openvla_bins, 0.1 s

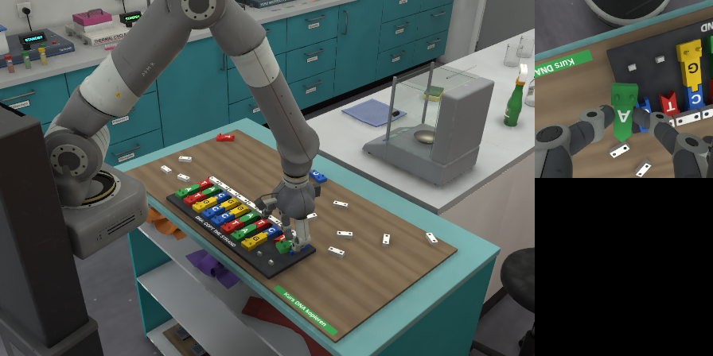R 63 152 1356, -1 82 57, -37 -53 76, 20, tips 0 -23 176, 30 110 168, 0 20 178, -30 112 167. Base. Camera 945, 0 -85 -53

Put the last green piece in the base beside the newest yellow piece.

115 127 138 127 112 119 9 128 128 128 128 128 128 128 128 128 128 128 128 128 128 128
